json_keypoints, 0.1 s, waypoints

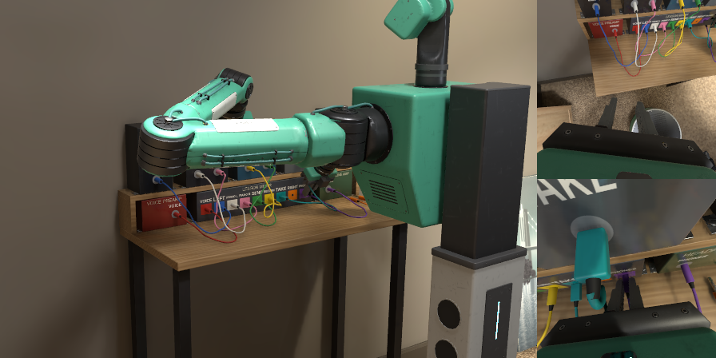R 761 -196 50, 63 -1 -77, -1 -100 0, 10. L 431 325 288, 44 -15 -88, -35 -94 -1, 34. Base. Camera -1108 1249 632, 80 -55 -22, -56 -83 1
{"right": {"points": [685.2, -195.1, 142.6, 761.3, -181.2, 49.7, 760.9, -211.3, 49.7]}, "left": {"points": [378.1, 343.7, 393.7, 421.6, 299.8, 287.2, 440.5, 350.9, 287.8]}, "base": [0.0, 0.0, 0.000]}

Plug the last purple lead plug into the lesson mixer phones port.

{"right": {"points": [695.0, -195.4, 143.0, 770.6, -186.2, 49.6, 770.2, -206.6, 49.6]}, "left": {"points": [380.2, 343.9, 392.7, 423.5, 300.3, 286.1, 442.2, 351.5, 286.7]}, "base": [0.4, 0.0, 0.000]}
